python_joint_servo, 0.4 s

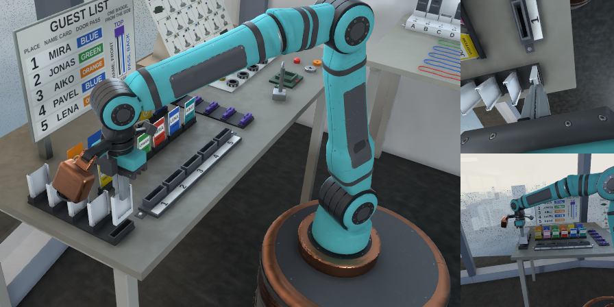R joints -54 10 95 0 75 -32, 472 558 897, 0 0 -100, -100 8 0, 0. Camera -102 1331 1666, 32 -76 -57, -91 -42 6
arm.servo_j([-0.936, 0.172, 1.653, -0.001, 1.310, -0.550])
arm.gripper.move(0.000)

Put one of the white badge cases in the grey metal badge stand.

arm.servo_j([-0.844, 0.026, 1.813, -0.001, 1.298, -0.642])
